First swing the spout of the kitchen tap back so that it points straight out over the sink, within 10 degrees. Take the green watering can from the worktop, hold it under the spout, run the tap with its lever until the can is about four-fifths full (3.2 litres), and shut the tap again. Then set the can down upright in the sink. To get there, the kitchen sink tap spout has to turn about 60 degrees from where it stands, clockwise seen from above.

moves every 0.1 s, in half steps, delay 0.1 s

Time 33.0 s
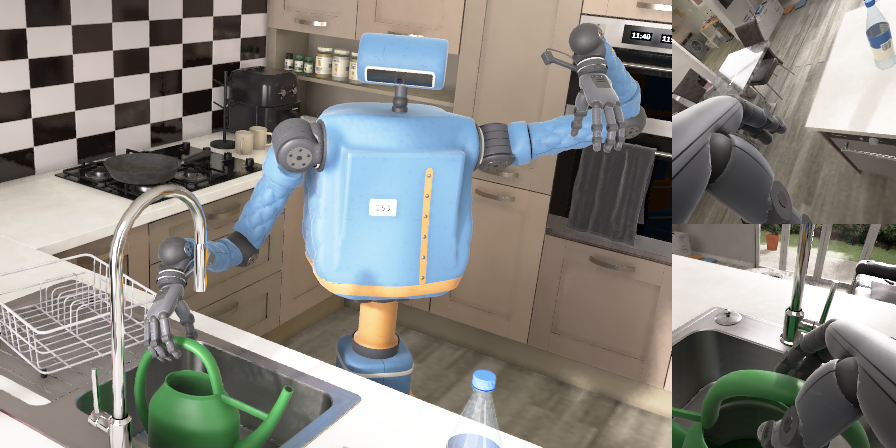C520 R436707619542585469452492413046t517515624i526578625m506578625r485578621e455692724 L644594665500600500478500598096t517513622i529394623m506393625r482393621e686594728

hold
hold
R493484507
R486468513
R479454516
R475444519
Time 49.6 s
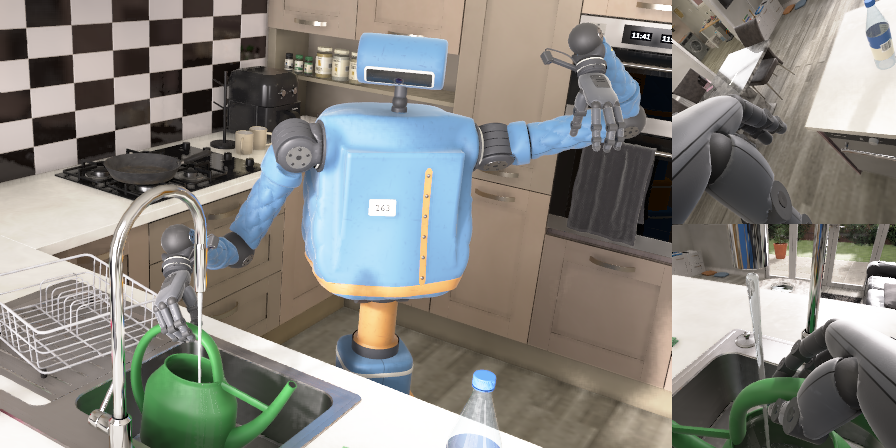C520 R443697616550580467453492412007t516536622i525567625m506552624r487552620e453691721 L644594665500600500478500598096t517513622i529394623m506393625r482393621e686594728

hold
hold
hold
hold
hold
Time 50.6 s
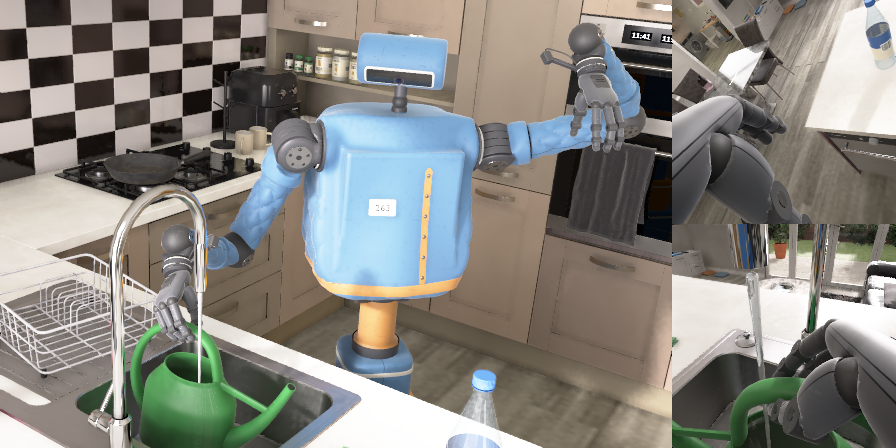C520 R443697616550580467453493412007t516536622i525567625m506552624r487552620e453691721 L644594665500600500478500598096t517513622i529394623m506393625r482393621e686594728

hold
hold
hold
hold
hold
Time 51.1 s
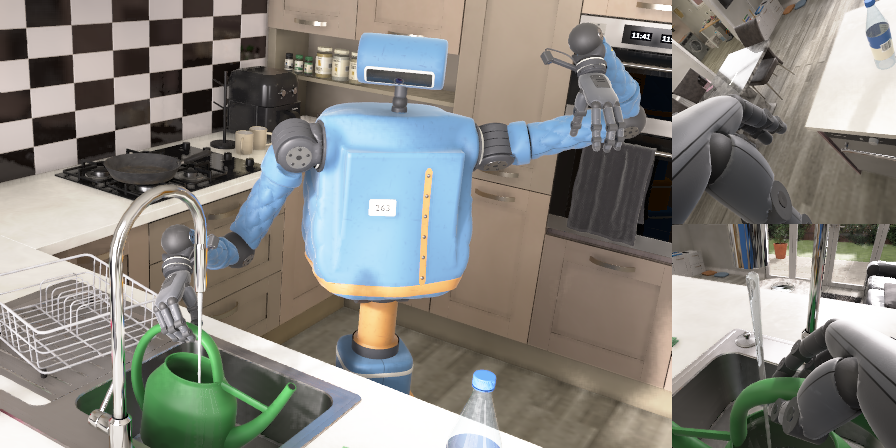C520 R443697616550580467453493412007t516536622i525567625m506552624r487552620e453692721 L644594665500600500478500598096t517513622i529394623m506393625r482393621e686594728

Rm500495498
hold
hold
hold
hold
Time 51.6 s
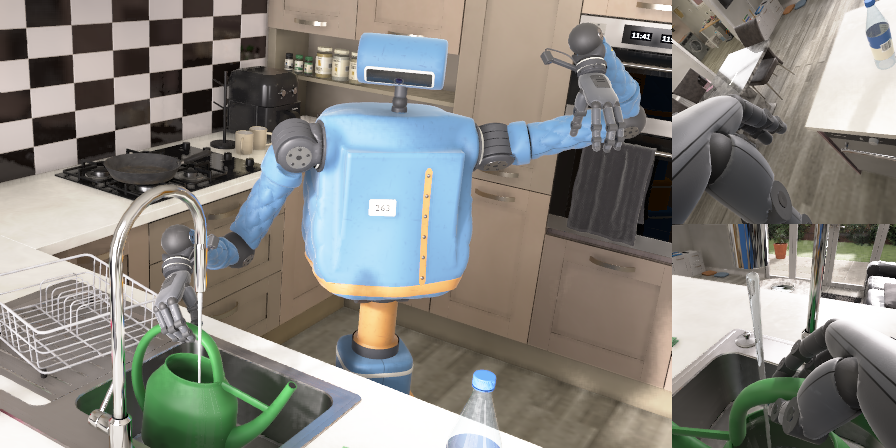C520 R443697616550580467453492412007t516536622i525567625m506552624r487552620e453692721 L644594665500600500478500598096t517513622i529394623m506393625r482393621e686594728

hold
hold
hold
hold
hold
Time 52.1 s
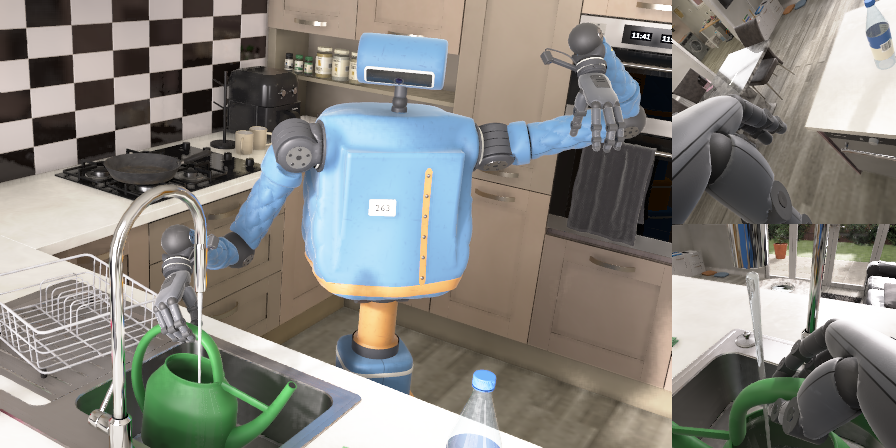C520 R443697616550580467453492412007t516536622i525567625m506552624r487552620e453692721 L644594665500600500478500598096t517513622i529394623m506393625r482393621e686594728

hold
hold
hold
hold
hold
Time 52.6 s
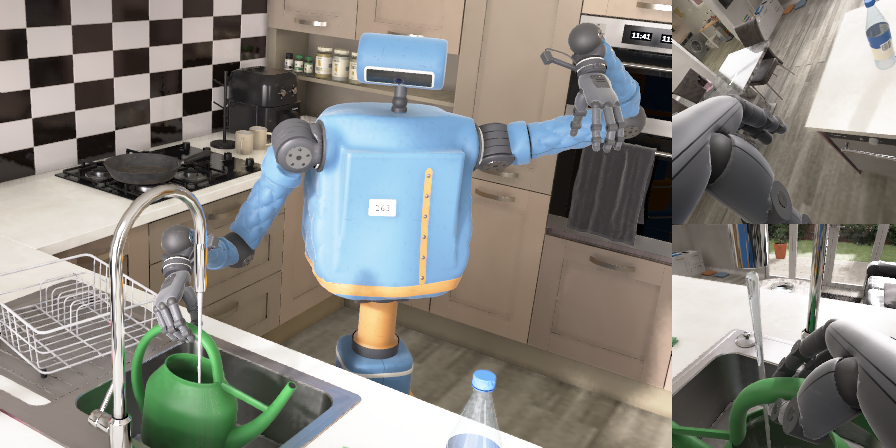C520 R443697616550580467453492412007t516536622i525567625m506552624r487552620e453692721 L644594665500600500478500598096t517513622i529394623m506393625r482393621e686594728

hold
hold
hold
hold
hold
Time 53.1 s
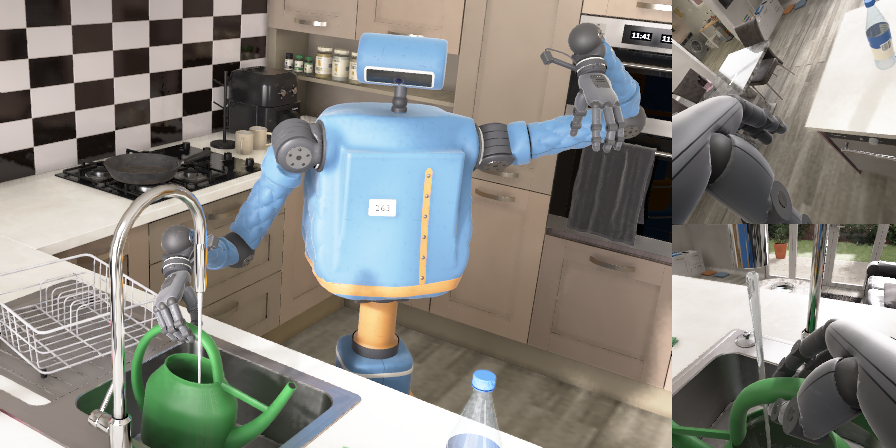C520 R443697616550580467453492412007t516536622i525567625m506552624r487552620e453692721 L644594665500600500478500598096t517513622i529394623m506393625r482393621e686594728

hold
hold
Rt510534483i498471487r500499499
hold
hold
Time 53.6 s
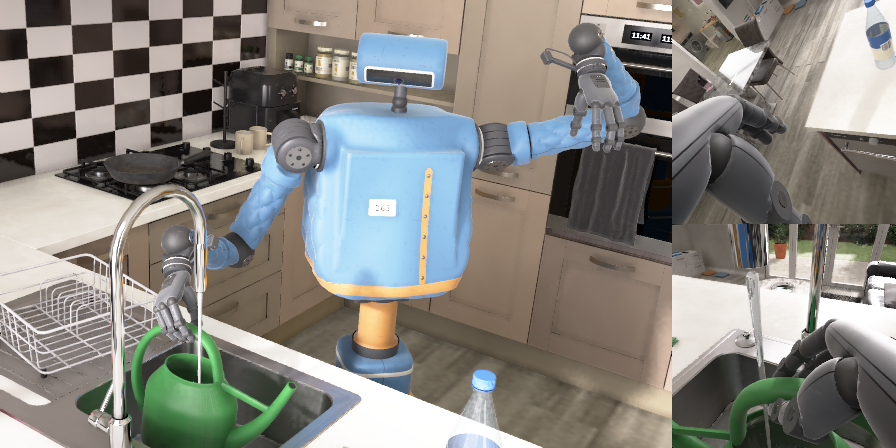C520 R443697616550580467453492412007t516536622i525567625m506552624r487552620e453692721 L644594665500600500478500598096t517513622i529394623m506393625r482393621e686594728

Rr500498499
hold
hold
hold
hold
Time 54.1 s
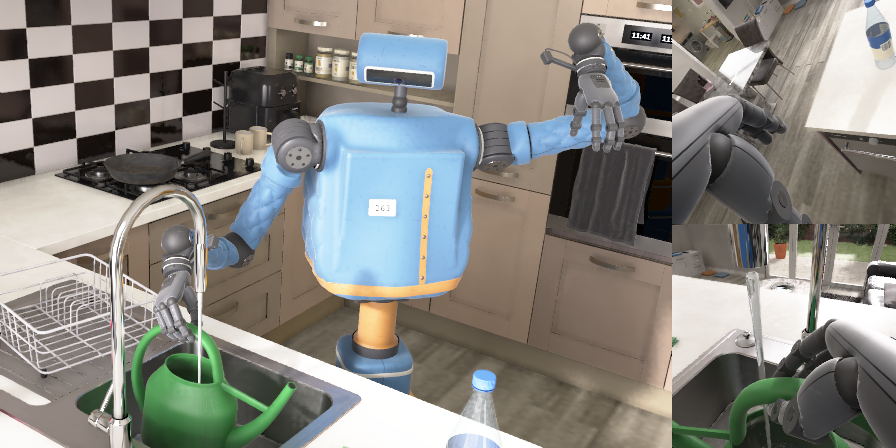C520 R443697616550580467453492412007t516536622i525567625m506552624r487550619e453692721 L644594665500600500478500598096t517513622i529394623m506393625r482393621e686594728

hold
hold
hold
hold
hold
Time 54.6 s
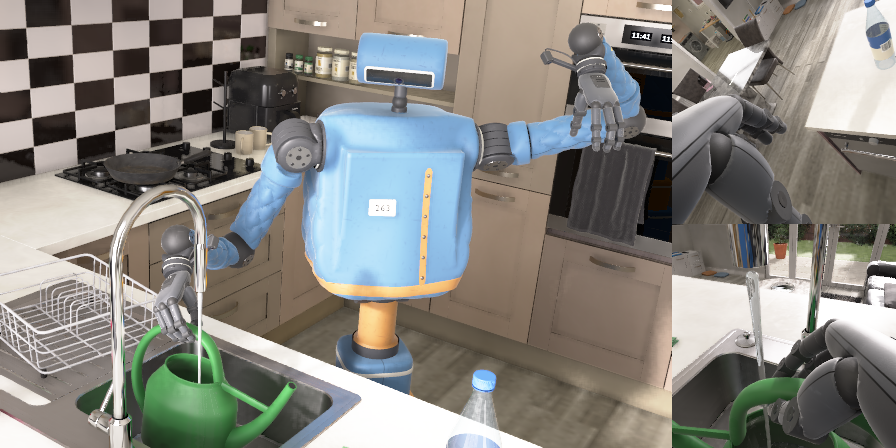C520 R443697616550580467453492412007t516536622i525567625m506552624r487550619e453692721 L644594665500600500478500598096t517513622i529394623m506393625r482393621e686594728

hold
hold
Rt511534483r500500501
hold
hold
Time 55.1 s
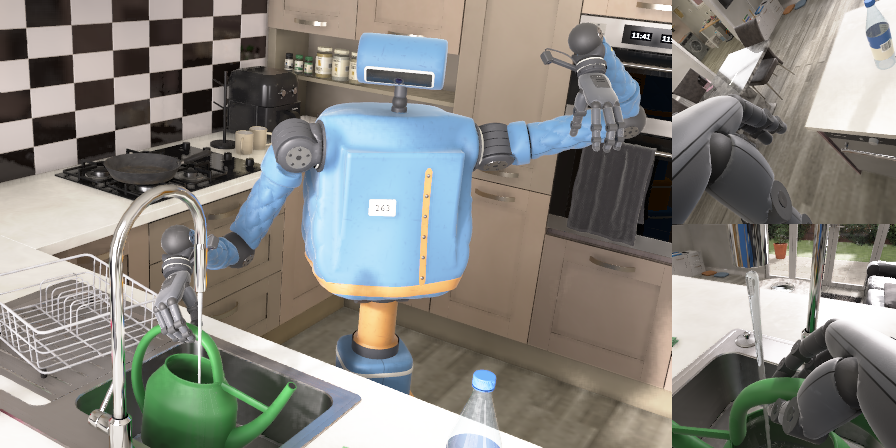C520 R443697616550580467453492412007t516536622i525567625m506552624r487550619e453692721 L644594665500600500478500598096t517513622i529394623m506393625r482393621e686594728

Rr500503501
hold
hold
Rr500500499
hold
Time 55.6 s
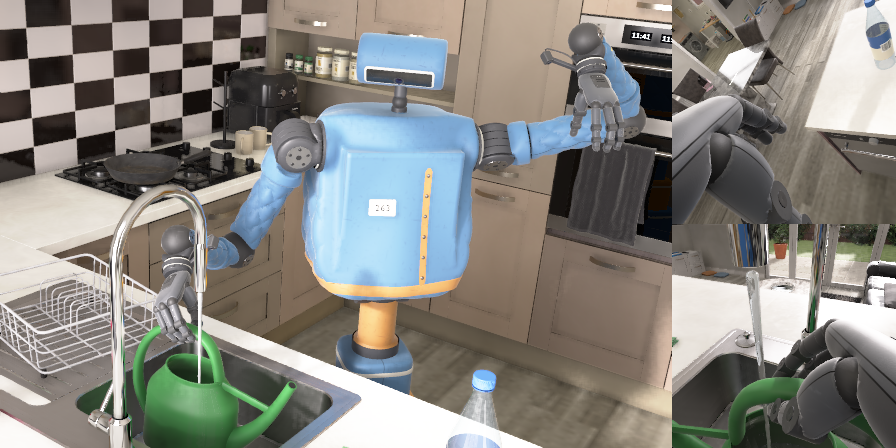C520 R443697616550580467453492412007t517536622i525567625m506552624r487553621e453692721 L644594665500600500478500598096t517513622i529394623m506393625r482393621e686594728

Rt510534483m500496498r500497499
hold
hold
hold
Rm500495498r500502500
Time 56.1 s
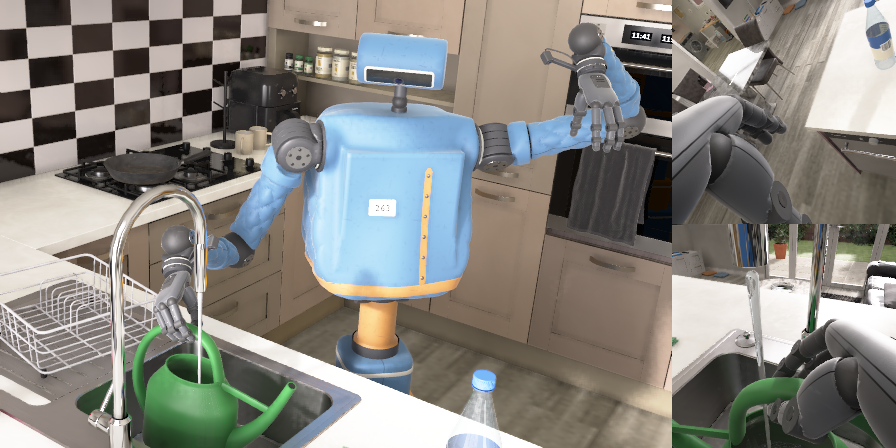C520 R443697616550580466453492412007t517536622i525567625m506552624r487551620e453692721 L644594665500600500478500598096t517513622i529394623m506393625r482393621e686594728

hold
hold
Rr500497499
hold
hold
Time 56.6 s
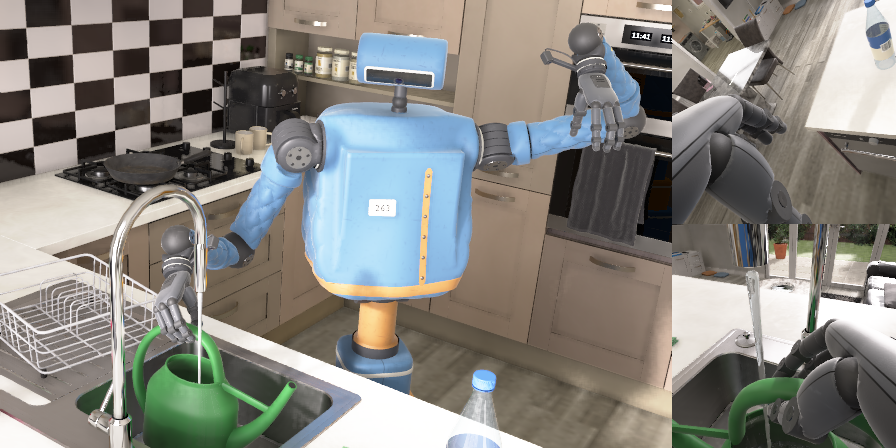C520 R443697616550580466453492412007t517536622i525567625m506552625r487552620e453692721 L644594665500600500478500598096t517513622i529394623m506393625r482393621e686594728

hold
Rr500501501
hold
hold
Rr500502500
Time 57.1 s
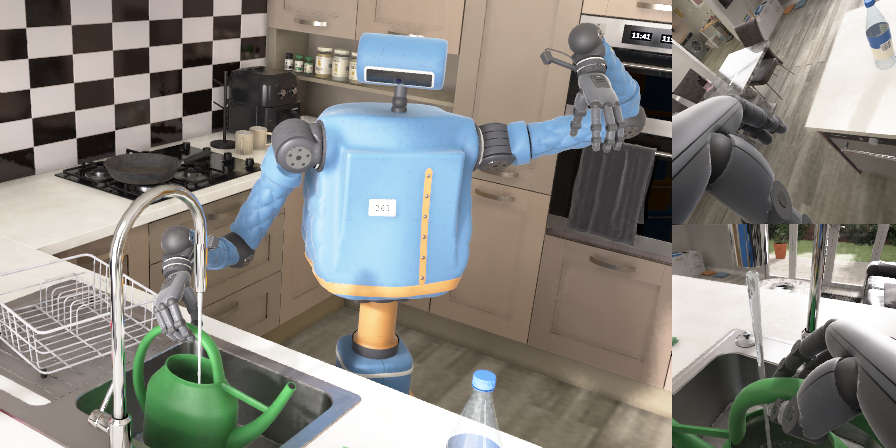C520 R443697616550580466453492412007t517536622i525567625m506552625r487551620e453692721 L644594665500600500478500598096t517513622i529394623m506393625r482393621e686594728

hold
hold
Rr500497499
Rt505536481i498476491m500490494r500497499
hold
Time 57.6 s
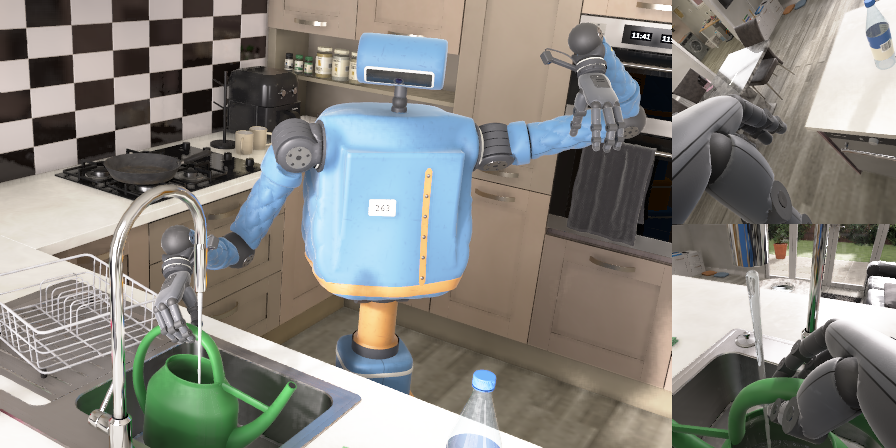C520 R443697616550580466453492412007t517536622i525567625m506552625r487552619e453692721 L644594665500600500478500598096t517513622i529394623m506393625r482393621e686594728

hold
hold
hold
hold
hold
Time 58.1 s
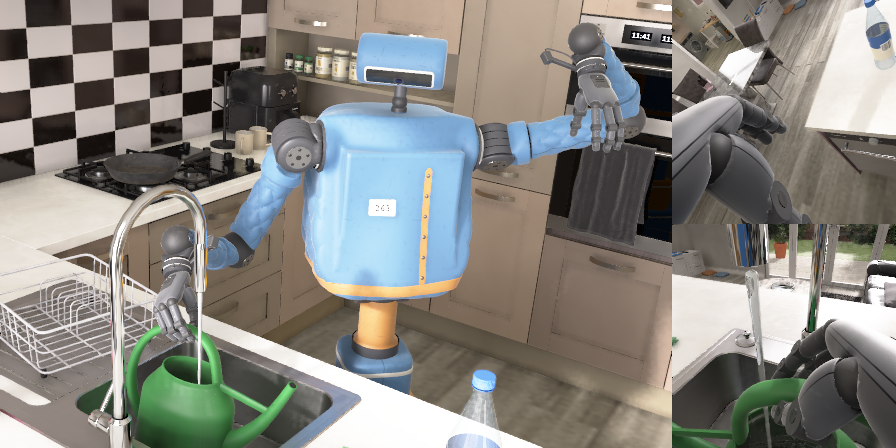C520 R443697616550580467453493412007t513536622i525566625m506552624r487552619e453692721 L644594665500600500478500598096t517513622i529394623m506393625r482393621e686594728

hold
hold
hold
hold
hold
